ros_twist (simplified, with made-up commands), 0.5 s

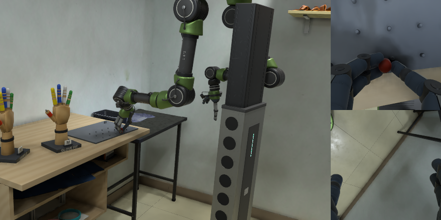R 208 -270 134, 33 -37 -87, 76 -44 48, 126, tips 0 -75 146, 12 74 147, -12 74 147. L 505 179 30, 34 -3 -94, -9 -100 0, 9, tips 0 14 145, 12 -12 147, -12 -11 146. Base. Camera -730 1457 552, 58 -79 -22, -79 -60 7

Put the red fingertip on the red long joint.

right_twist: {linear: {x: 0.000, y: -0.001, z: 0.000}, angular: {x: 0.00, y: 0.00, z: 0.00}}
right_gripper: {position: 0.126}
right_thumb: {thumb_x: 0.000, thumb_y: 0.000, thumb_z: 0.000}
right_index: {index_x: 0.000, index_y: 0.000, index_z: 0.000}
right_middle: {middle_x: 0.000, middle_y: 0.000, middle_z: 0.000}
left_twist: {linear: {x: -0.007, y: 0.059, z: 0.152}, angular: {x: -0.07, y: 0.09, z: 0.18}}
left_gripper: {position: 0.000}
left_thumb: {thumb_x: 0.000, thumb_y: 0.000, thumb_z: 0.000}
left_index: {index_x: 0.000, index_y: 0.000, index_z: 0.000}
left_middle: {middle_x: 0.000, middle_y: 0.002, middle_z: 0.000}
cmd_vel: {linear: {x: 0.000, y: 0.000}, angular: {z: 0.000}}
